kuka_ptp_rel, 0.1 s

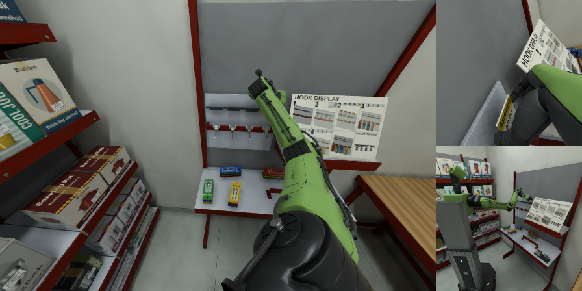R joints 37 68 78 -97 122, 434 -760 555, 52 -60 -61, -75 -66 1, 36, tips 15 12 124, 15 81 125, 6 45 65, -10 42 58. Torso joints 844. Base. Head -44 38. Camera 112 -61 832, 56 -55 -62, -70 -71 0

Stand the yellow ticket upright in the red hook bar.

PTP_REL {A1 -0.03, A2 -0.01, A3 -0.12, A4 0.13, A5 0.04}
GRIP(20.2)
